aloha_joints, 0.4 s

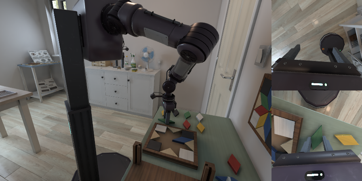R joints 47 66 -89 110 -57 -28 -22, 317 -275 20, 0 0 -100, 53 85 0, 37. L joints -11 108 -1 128 -69 7 131, 339 366 244, 0 0 -100, 0 -100 0, 110. Torso joints 836. Base. Camera -201 -740 442, 51 79 -34, 84 -54 1
[-0.195, 1.892, -0.010, 2.234, -1.209, 0.120, 2.286, 1.00, 0.820, 1.149, -1.556, 1.927, -0.996, -0.497, -0.384, 0.34, 0.836, 0.000, 0.000, 0.000]

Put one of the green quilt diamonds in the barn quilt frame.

[-0.195, 1.892, -0.010, 2.235, -1.209, 0.120, 2.287, 1.00, 0.876, 1.222, -1.526, 2.032, -1.090, -0.466, -0.479, 0.29, 0.836, 0.000, 0.000, 0.000]
